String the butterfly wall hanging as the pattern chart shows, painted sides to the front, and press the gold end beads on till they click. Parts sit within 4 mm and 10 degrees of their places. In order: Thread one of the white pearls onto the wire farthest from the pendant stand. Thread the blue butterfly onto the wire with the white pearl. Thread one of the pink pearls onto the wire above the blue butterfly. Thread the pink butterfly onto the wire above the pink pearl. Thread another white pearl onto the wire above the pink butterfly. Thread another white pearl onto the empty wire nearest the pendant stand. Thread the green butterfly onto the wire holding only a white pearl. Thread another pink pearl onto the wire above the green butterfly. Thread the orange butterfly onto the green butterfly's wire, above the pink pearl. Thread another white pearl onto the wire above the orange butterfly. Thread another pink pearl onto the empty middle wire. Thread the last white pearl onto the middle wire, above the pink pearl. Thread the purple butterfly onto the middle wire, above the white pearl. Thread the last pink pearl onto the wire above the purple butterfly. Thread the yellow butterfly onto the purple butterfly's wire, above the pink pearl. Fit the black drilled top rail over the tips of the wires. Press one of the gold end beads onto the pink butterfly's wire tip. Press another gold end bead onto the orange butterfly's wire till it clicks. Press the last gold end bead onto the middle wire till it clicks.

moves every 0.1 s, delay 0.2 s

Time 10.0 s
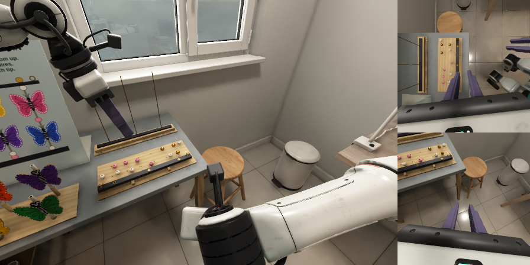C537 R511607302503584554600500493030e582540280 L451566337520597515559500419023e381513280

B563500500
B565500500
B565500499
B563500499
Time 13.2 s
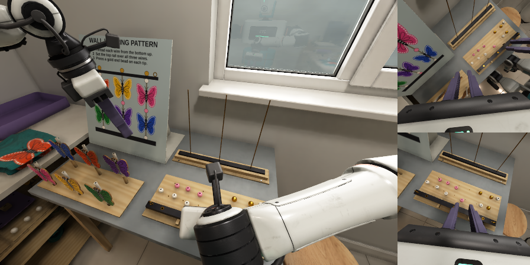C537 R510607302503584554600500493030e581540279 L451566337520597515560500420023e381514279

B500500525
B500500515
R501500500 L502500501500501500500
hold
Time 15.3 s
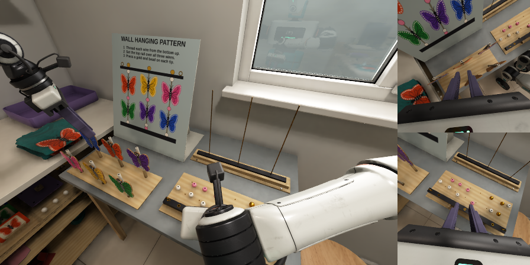C537 R511607302503584554600500493030e582540279 L408582355523595519567499426023e371530270

L476508510501498500500
L485505506
L493502503
hold
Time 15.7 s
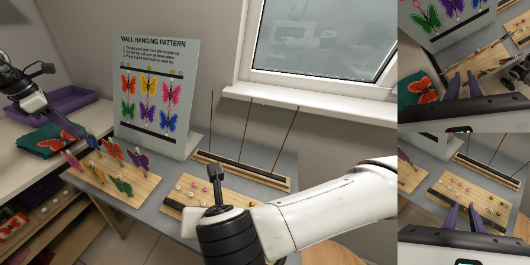C537 R511607302503584554600500493030e582540279 L395586360523595521569500428023e372531271

hold
L500500500
R500500501
R498502504501501500500 L500500502501498498500
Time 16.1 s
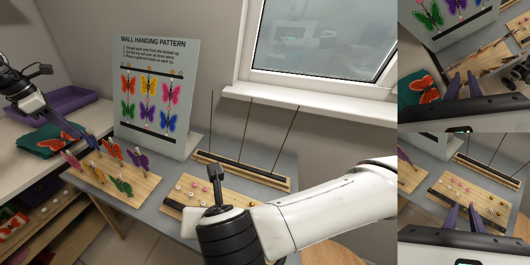C537 R511607302503584554600500493030e582540279 L394586360522595522569500428023e372531271

R496505509502502500500 L499499503503497497500
R493509516503503499500 L498499505506494495500
R490511522504504499500 L498499508508492493500
R488513523505505499500 L498499509509490492500
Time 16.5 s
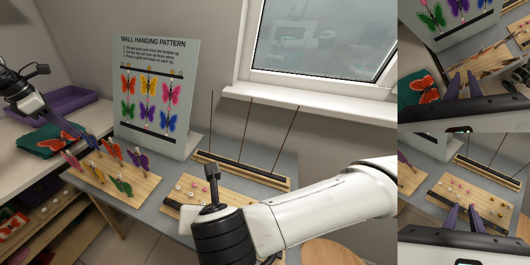C537 R509609306505583556600500491030e578542280 L393586362525593528573500432023e370533268

R488514522504505500500 L498499510511489491500
R490511516503504500500 L497498511512489492500
R494508509 L496498510512489492500
R497503505 L496498509511490493500
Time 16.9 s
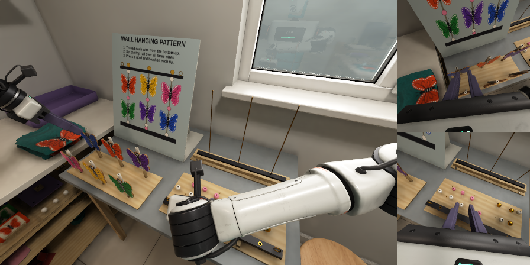C537 R504615315511579560599499483030e570546282 L392585366530583546583501444023e367539260

L496498508510492494500
R500500500 L498499506508494496500e498512487
L499500503505496497500e499510492
L499499502
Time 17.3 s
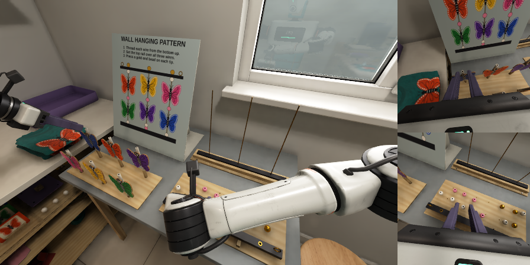C537 R503615316511579560599500483030e569546282 L391585369530572562590500456023e365545253

hold
hold
R500504502
R501510504
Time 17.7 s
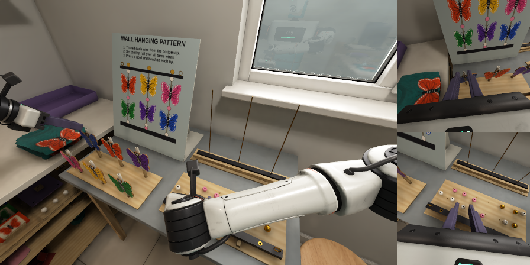C537 R503615316510579560599500483030e569546282 L390584370531571564590500457023e365546252

R501516507 L500500500500499500500
R501520509
R501518509 L500500500500500500500
R501515507
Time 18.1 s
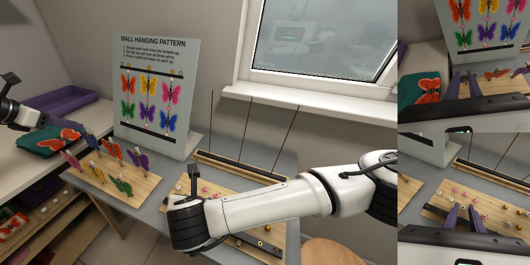C537 R504622319511579560599500483030e569549282 L390584370530571564591500458023e365546252

R501510505
R501505503
hold
hold
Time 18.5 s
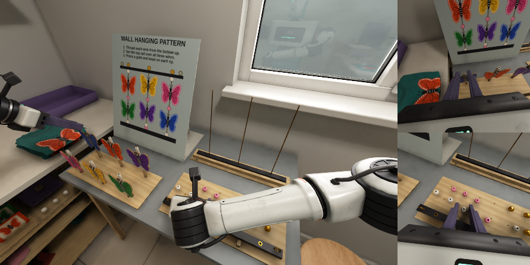C537 R504626322511579560599500483030e569552281 L390584370530571564591500458023e365546252

R500500500500500500470
hold
hold
hold
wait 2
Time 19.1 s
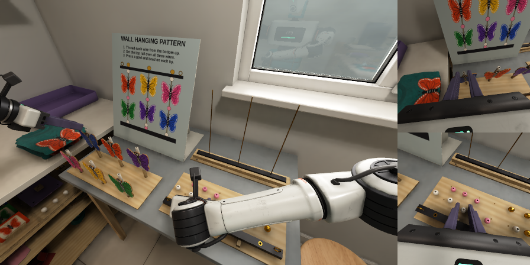C537 R504627322511579560599500483016e569552281 L390584370530571564591500458023e365546252

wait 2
R500497500
R500492500e500493501
R501485501500501500500e501487502
R504478501e504486501
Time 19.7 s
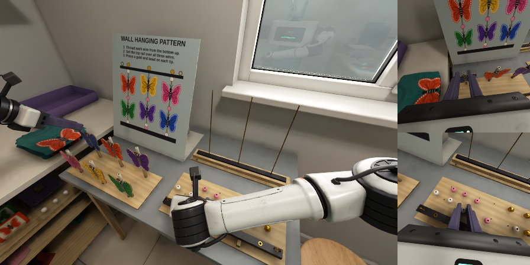C537 R504625322510579560599500483016e569551281 L390584370530571564591500458023e365546252

R510472503500503500500
R515467505500505500500
R521464507500506500500
R525462509500507500500
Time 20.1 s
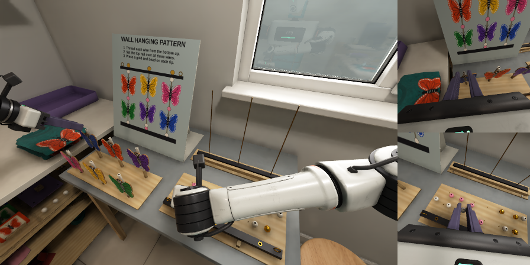C537 R508613323513579560598500479016e573544281 L390585370530571564591500457023e365546252

R528462510500508499500
R529463510500508499500
R529463511500508500500
R530464511500508500500
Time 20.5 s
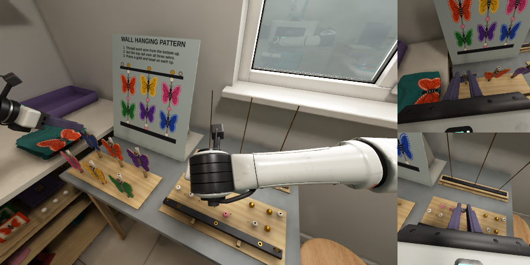C537 R520596327520579558595500468016e581535279 L390585370530571564591500457023e365546252

R531464511500508499500
R531464511500508499500e514479491
R530465510500507500500e514479490
R531465510500507500500
